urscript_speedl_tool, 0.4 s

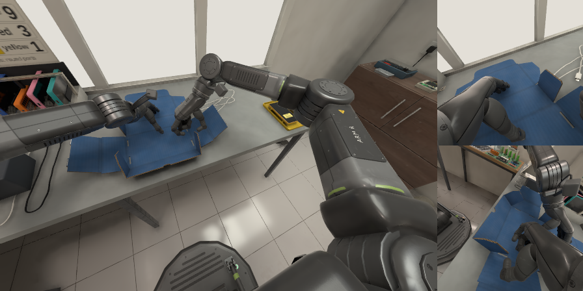R -60 396 352, 14 97 -20, -93 5 -37, 26, tips 16 19 107, 16 75 108, 6 44 74, -10 41 65, -21 39 59. L -204 427 442, 36 91 23, 39 8 -92, 96, tips 14 10 122, 21 -106 124, 4 -106 125, -12 -106 122, -28 -104 102. Base. Head -24 40. Camera 447, 7 79 61, 100 -9 0

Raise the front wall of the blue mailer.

speedl(in_tool([0.100, 0.032, -0.096, -0.24, 0.12, 0.71]), a=5) # right
rq_move(187) # right
set_thumb([0.000, 0.000, 0.000]) # right
set_index([0.000, 0.000, 0.000]) # right
set_middle([0.000, 0.000, 0.000]) # right
set_ring([0.000, -0.002, 0.000]) # right
set_little([0.000, 0.000, 0.000]) # right
speedl(in_tool([0.019, -0.009, -0.033, 0.02, -0.01, -0.04]), a=5) # left
rq_move(0) # left
set_thumb([0.003, 0.001, -0.002]) # left
set_index([0.000, 0.000, 0.000]) # left
set_middle([0.000, 0.000, 0.000]) # left
set_ring([0.000, 0.000, 0.000]) # left
set_little([0.000, 0.000, 0.000]) # left
set_base([0.000, 0.000, 0.000])
set_head([0.00, 0.00])
